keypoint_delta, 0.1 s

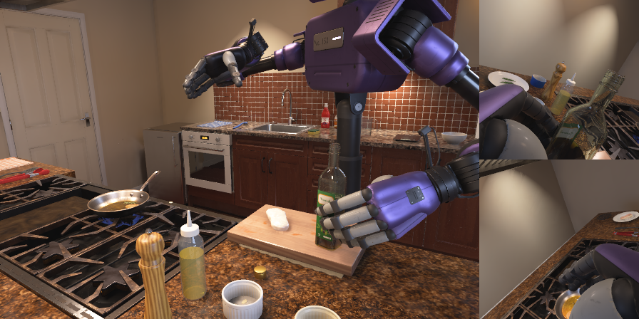R -104 36 1301, -9 58 -81, -99 4 14, 168, tips 26 -19 216, 37 182 218, 7 183 219, -22 184 213, -49 181 180. L 240 361 827, -65 48 58, 68 3 73, 55, tips 27 -42 218, 37 -122 220, 7 -123 220, -22 -117 212, -48 -118 191. Camera 504, -1 25 97, 100 3 0

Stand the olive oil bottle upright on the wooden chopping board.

R500500500t500500500 L500501500491500489511501510t500467491i499520495m501512496r500503499l500499500
